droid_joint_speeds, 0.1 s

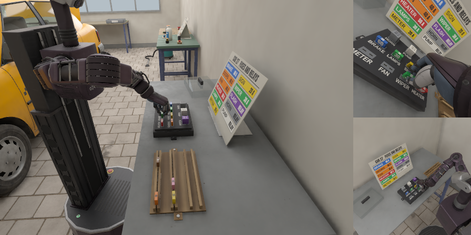R joints 105 23 -118 129 45 -69 105, 428 14 65, 3 1 -100, 96 26 4, 2, tips 12 31 103, 19 46 105, 5 47 104, -8 36 48, -18 35 44. Torso joints 619. Base. Camera 698 -755 526, -22 83 -51, 97 24 -2

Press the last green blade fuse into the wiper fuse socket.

[-0.10, 0.00, -0.04, -0.05, -0.11, 0.01, 0.01, 1.00, 0.000, 0.000, 0.000, 0.000, 0.000, 0.000, 0.000, 0.000, 0.000, 0.000, 0.000, 0.000, -0.003, 0.000, -0.012, 0.000, 0.000, 0.000, 0.00]
